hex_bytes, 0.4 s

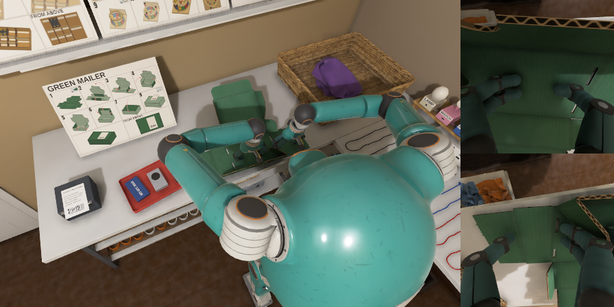R 252 908 662, -6 99 16, -94 0 -34, 74, tips 0 -46 146, 12 44 147, -12 46 147. L 93 933 619, -1 99 17, -94 5 -35, 46, tips 0 32 129, 12 -31 130, -12 -31 130. Base. Camera 936, 1 83 56, 100 -2 0

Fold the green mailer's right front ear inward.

91E9047C280080080067C8008008008008008008007FC7F38008008008008008009DA800800800800800800800800800800800800
